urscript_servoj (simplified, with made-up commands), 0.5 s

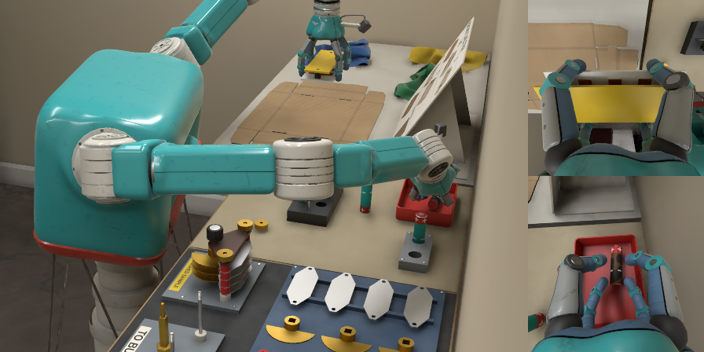R joints 101 31 -91 59 -42 37 -91, 643 40 849, 23 73 -65, 55 -65 -53, 38, tips 0 -26 123, 26 0 123, 0 26 123, -26 0 123. L joints 122 85 -86 109 -60 100 -7, 406 317 1002, 0 0 -100, 54 -84 0, 101, tips 0 59 124, 59 0 124, 0 -55 124, -55 0 124. Torso joints 271. Base. Camera 401 -1384 1536, -7 90 -43, 100 8 1
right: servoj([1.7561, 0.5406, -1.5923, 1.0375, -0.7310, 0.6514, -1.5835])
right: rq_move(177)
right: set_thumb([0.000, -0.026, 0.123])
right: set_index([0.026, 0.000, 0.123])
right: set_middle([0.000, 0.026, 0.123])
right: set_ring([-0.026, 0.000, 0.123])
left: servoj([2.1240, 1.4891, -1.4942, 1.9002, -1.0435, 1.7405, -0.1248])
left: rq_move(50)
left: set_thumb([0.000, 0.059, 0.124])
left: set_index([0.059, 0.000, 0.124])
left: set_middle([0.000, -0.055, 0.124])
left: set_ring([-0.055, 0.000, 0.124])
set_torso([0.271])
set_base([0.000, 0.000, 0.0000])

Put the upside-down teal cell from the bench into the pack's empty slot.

right: servoj([1.7700, 0.5462, -1.5884, 1.0365, -0.7297, 0.6652, -1.5755])
left: servoj([2.1251, 1.4893, -1.4935, 1.9000, -1.0428, 1.7417, -0.1244])
left: rq_move(80)
left: set_thumb([-0.001, 0.050, 0.124])
left: set_index([0.047, -0.002, 0.125])
left: set_middle([-0.004, -0.040, 0.124])
left: set_ring([-0.040, -0.002, 0.124])
